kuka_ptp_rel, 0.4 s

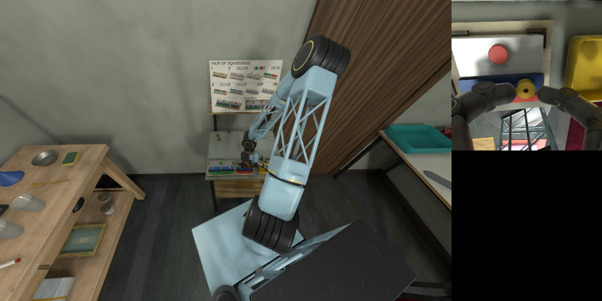R joints 50 46 26 133 100 -25 -13, 453 -225 44, -5 -9 -99, -47 -87 11, 24, tips 0 -25 158, 30 124 157, 0 22 160, -30 124 157. Torso joints 611. Camera 8 170 936, 57 -27 -78, -43 -90 0

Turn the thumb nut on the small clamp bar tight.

PTP_REL {A1 0.20, A2 -0.86, A3 -1.32, A4 2.35, A5 -13.79, A6 3.29, A7 -25.58}
GRIP(24.7)
